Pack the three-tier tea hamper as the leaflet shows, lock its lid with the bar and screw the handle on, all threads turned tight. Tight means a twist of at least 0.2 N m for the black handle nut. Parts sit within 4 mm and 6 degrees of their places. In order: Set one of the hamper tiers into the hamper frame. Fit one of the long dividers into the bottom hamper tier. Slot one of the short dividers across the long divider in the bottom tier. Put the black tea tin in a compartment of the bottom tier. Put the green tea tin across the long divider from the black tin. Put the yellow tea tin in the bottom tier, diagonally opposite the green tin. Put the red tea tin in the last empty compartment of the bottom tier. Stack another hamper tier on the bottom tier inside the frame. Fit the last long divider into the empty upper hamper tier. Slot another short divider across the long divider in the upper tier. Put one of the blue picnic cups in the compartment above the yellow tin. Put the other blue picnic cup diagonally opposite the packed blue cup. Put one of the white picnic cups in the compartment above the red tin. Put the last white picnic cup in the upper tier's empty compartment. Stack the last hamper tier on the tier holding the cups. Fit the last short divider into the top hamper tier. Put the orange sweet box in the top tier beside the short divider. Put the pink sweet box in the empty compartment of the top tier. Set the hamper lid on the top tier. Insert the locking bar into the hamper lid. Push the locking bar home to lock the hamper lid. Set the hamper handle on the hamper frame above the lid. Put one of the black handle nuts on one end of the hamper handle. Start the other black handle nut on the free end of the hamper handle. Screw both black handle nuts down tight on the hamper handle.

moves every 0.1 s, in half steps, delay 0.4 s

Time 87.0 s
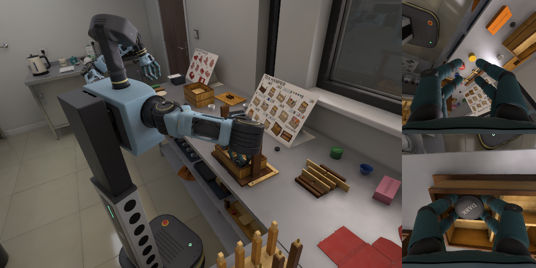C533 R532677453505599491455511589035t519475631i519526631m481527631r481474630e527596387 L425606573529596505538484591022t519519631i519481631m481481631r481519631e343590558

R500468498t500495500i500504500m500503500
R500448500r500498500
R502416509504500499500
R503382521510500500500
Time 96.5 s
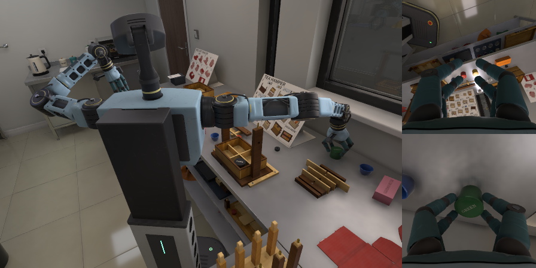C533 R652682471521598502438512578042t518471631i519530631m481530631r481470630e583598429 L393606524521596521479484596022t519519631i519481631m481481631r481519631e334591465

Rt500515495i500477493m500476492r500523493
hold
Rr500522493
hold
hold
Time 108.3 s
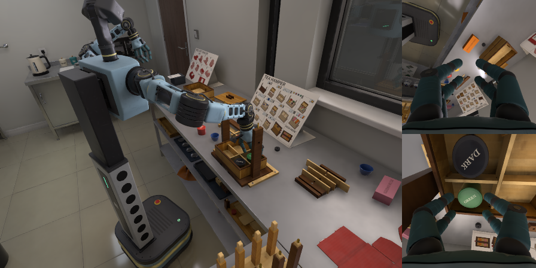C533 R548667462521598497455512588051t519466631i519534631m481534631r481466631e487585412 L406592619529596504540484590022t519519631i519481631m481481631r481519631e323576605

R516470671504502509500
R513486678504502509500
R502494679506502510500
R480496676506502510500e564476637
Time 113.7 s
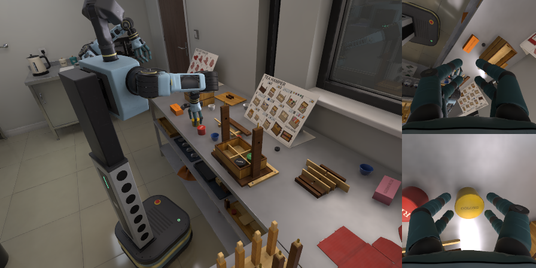C533 R477682571495599511460488591060t519461631i519538631m481538631r481462631e502595499 L405592619529596504540484590022t519519631i519481631m481481631r481519631e323576605

Rt500505500i500495500m500495500r500505500
Rt500505500i500495500m500495500r500505500
Rt500505500i500495500m500495500r500505500
Rt500501500i500499500m500499500r500505500
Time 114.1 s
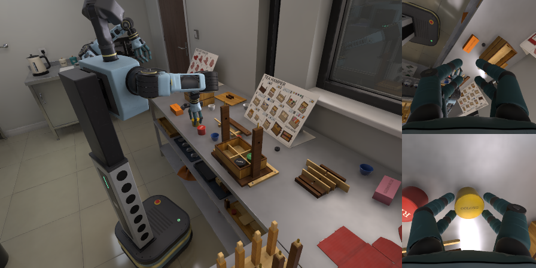C533 R477682571495599511460488591048t519468631i519532631m481532631r481468631e502595499 L405592619529596504540484590022t519519631i519481631m481481631r481519631e323576605

Rt500504499i500494499m500494499r500505499
Rt500510497i500485496m500484496r500514496
R500494498t500514496i500478493m500478493r500520494
R499470496t500511497i500483495m500482495r500516495e504482501
R499438496m500484495e512464493
R499392496e517444488
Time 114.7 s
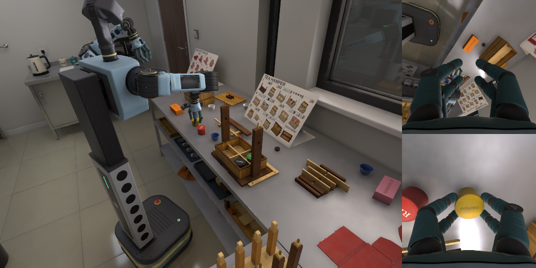C533 R477682571495599511460488591039t519473631i519529632m481528632r481473631e502595499 L405592619529596504540484590022t519519631i519481631m481481631r481519631e323576605

R500354498t499511497i500483495m500483495r500517495e521428480
R500328498t499513496i500481494m500481494r500519494e519418480
R501316496t499514496i500478493m500478493r500521493e516416477
R505312489t500515495i500477492m500477492r500522492e512416474 Le505504503
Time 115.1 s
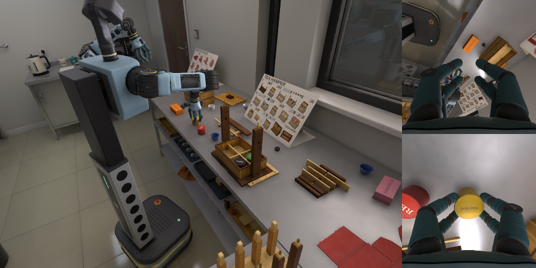C533 R477679571496599511460488591036t519474631i519526631m481526631r481474631e502593499 L405592619529596504540484590022t519519631i519481631m481481631r481519631e323576605

R517316479e510418467
R542342453498498501500
R572374423498496501500
R602418395
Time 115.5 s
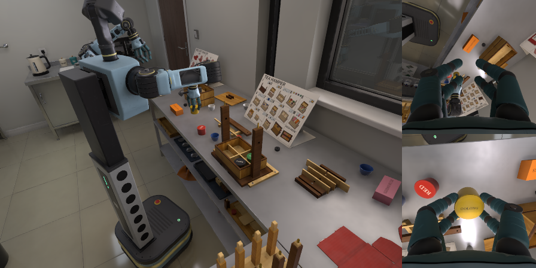C533 R477656571496599512461487591035t519475631i519526631m481526631r481474631e506581495 L405592619529596504540484590022t519519631i519481631m481481631r481519631e323576605

R621454375500496500500
R631480365e519508354
R632492363498496500500e507510353
R632498361
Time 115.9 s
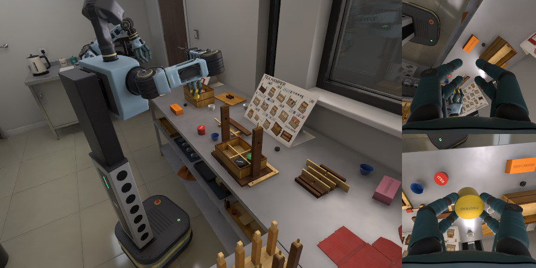C533 R482630566495599512460488591035t519475630i519526631m481526631r481475631e508570487 L405592619529596504540484590022t519519631i519481631m481481631r481519631e323577605

R632500361498496500500
R634500362
R634500362498496500500
R634500362
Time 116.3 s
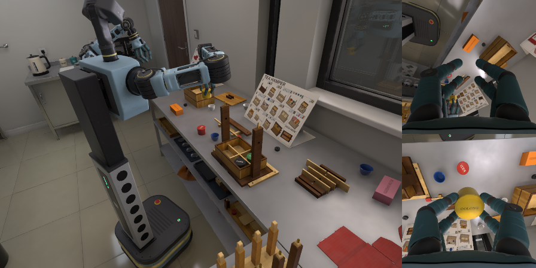C533 R501625547495599512458487590035t519475630i519526631m481526631r481475631e512571464 L406592619529596504540484590022t519519631i519481631m481481631r481519631e323576605

R632500361
R623500357498498500500
R604500352
R548500353498496500500t499513496
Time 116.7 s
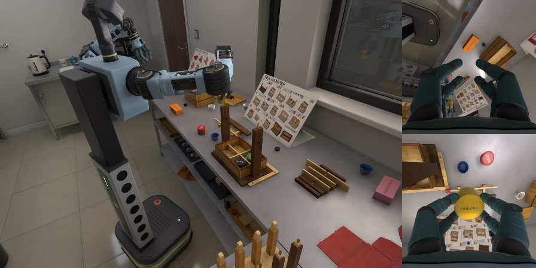C533 R522625526495599512457487589035t519475630i519526631m481526631r481475631e509574445 L405592619529596504540484590022t519519631i519481631m481481631r481519631e323577605

R487502357
R422508372
R380524391e399534389
R375560414498500500500e400536404 Le500498502
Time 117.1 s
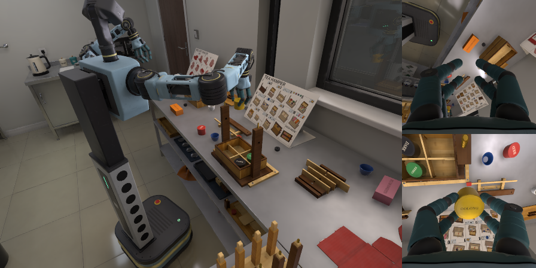C533 R543625502494599512455487589035t519475630i519526631m481526631r481475631e503578430 L406592619529596504540484590022t519519631i519481631m481481631r481519631e323577605

R391602439e413528427
R427642462e444518460
R458664479e474506481
R480654491e500502500
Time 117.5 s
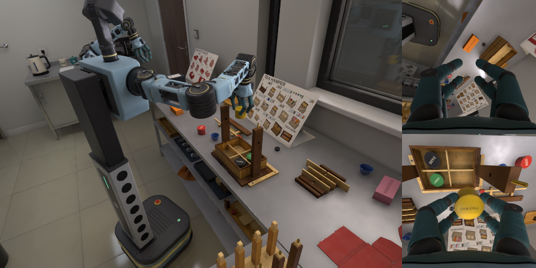C533 R535626485495599512454487588035t519475630i519526631m481526631r481475631e493581417 L406592618529596504540484590022t519519631i519481631m481481631r481519631e323577605

R491630494
R495586497
hold
R497516497
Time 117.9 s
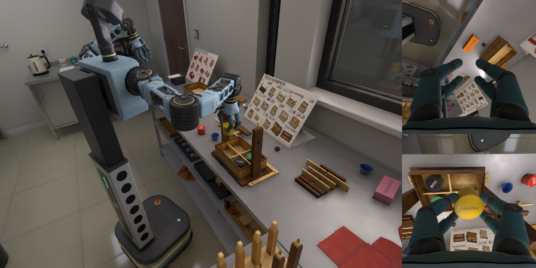C533 R522644477495599511454488588035t519475630i519526631m481526631r481475631e482585408 L405592619529596504540484590022t519519631i519481631m481481631r481519631e323577605

hold
Rt499509498i501484495m501484495r501515495
Ri501484495m501484495r501515495
Ri501484495m501484495r501515495
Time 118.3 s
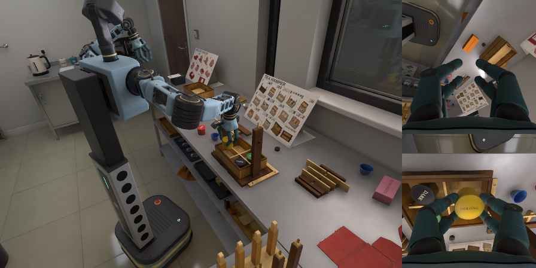C533 R521661477494599511454488588035t519475630i519526631m481526631r481475631e484584410 L406592619529596504540484590022t519519631i519481631m481481631r481519631e323577605

Ri501484496m501484495r501516496
R498498501
hold
hold
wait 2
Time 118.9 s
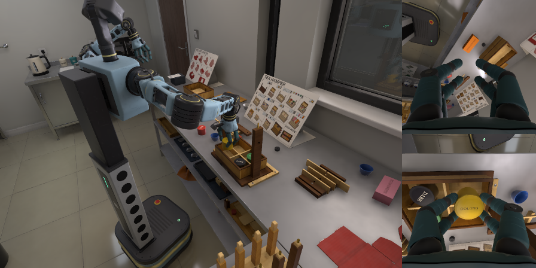C533 R521662477494599511454488588036t519474631i519526631m481526631r481474631e484584409 L406592619529596504540484590022t519519631i519481631m481481631r481519631e323577605

R496504499500500498500
R495512497503500497500
R493528496
R495542497
R497556497
R498562500t500511497i501482494m501482494r501518494
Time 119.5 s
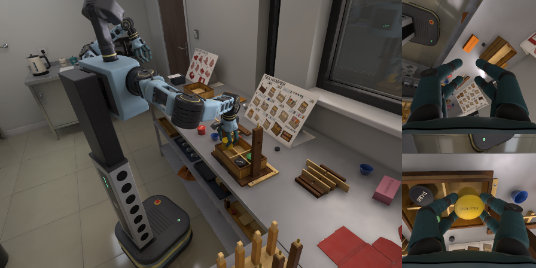C533 R521662477495599511454488588036t519474631i519526631m481526631r481474631e484584410 L406592619529596504540484590022t519519631i519481631m481481631r481519631e323577605

R499560498t500513497i501480494m501479493r501521493
R499548498t499514496i501477492m501477492r501523492
R499530498t499514496i501478493m501477492r501523492
Ri501478493m501478492r501523492
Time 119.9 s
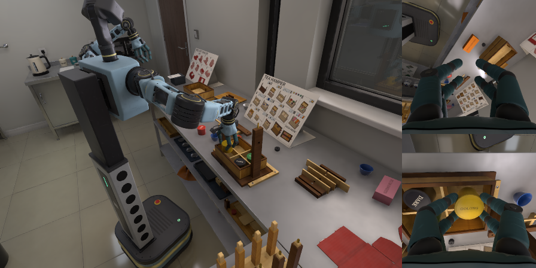C533 R520667477496599512454487588036t519474631i519526631m481526631r481474631e485584410 L405592619529596504540484590022t519519631i519481631m481481631r481519631e323577605

Ri501478493m501478492r501523492
Rt499509498i501485496m501484495r501516495
Ri501485496m501484495r501516495
Ri501485496m501484495r501516495
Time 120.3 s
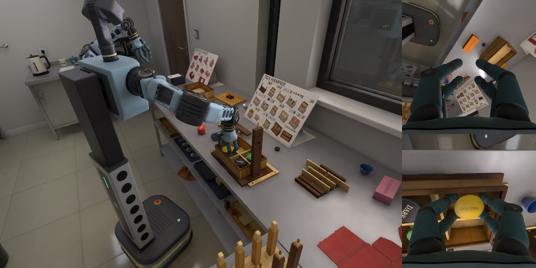C533 R520676477496599512454487588035t519474631i519526631m481526631r481474631e488584413 L406592619529596504540484590022t519519631i519481631m481481631r481519631e323577605

Rt500507499i501488497m501488497r501512497
R498502500t500502499i500496499m500496499r500504499
Rt500499500i500501500m500501500r500499500
Rt500497500i500503500m500503500r500497500
Rt500495500i500505500m500505500r500495500
R499490498t500493500i500506500m500506500r500493500
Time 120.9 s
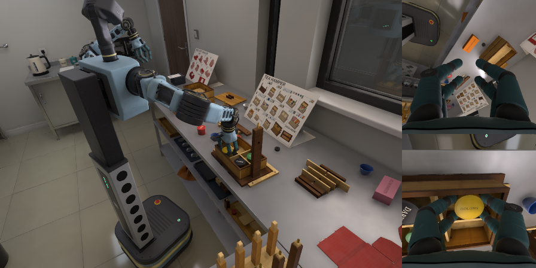C533 R520676477496599512454488588036t519474631i519526631m481526631r481474631e489584413 L406592619529596504540484590022t519519631i519481631m481481631r481519631e323577605

R499478498
R498456500t500497500i500503500m500503500r500497500
R498434500e474502479
R498396501e463508473
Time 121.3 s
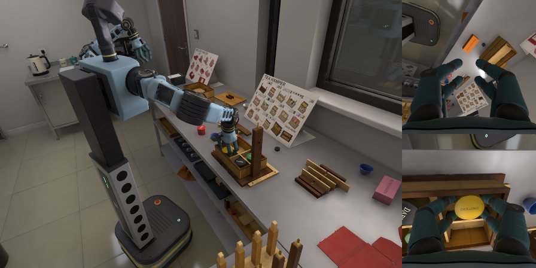C533 R520677477496599512454488588044t519470631i519530631m481530631r481470631e489584413 L406592619529596504540484590022t519519631i519481631m481481631r481519631e323577605

R498362500
R498336500
R499326498
R499322498e489508493
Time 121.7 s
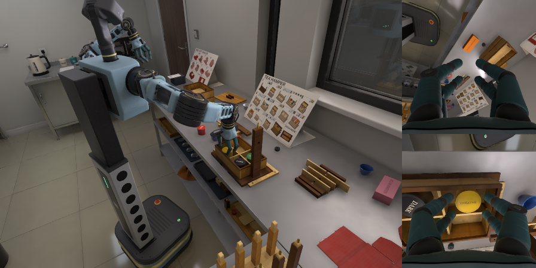C533 R520668477496599512454488588051t519466631i519534631m481534631r481466631e485584410 L406592619529596504540484590022t519519631i519481631m481481631r481519631e323576605

R498320501
R491322512
R482332531500502502500
R468360566500508502500
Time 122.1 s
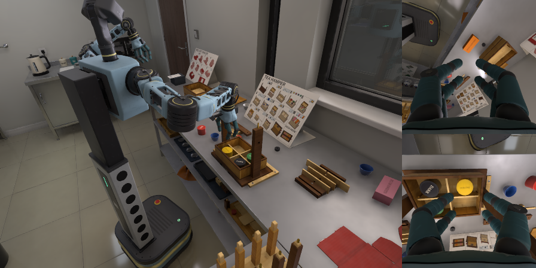C533 R520646477497599512454487588051t519466631i519534631m481534631r481466631e480585407 L405592619529596504540484590022t519519631i519481631m481481631r481519631e323576605

R453396602500514502500
R437436633498518501500
R425468649500520502500
R415486656500522502500
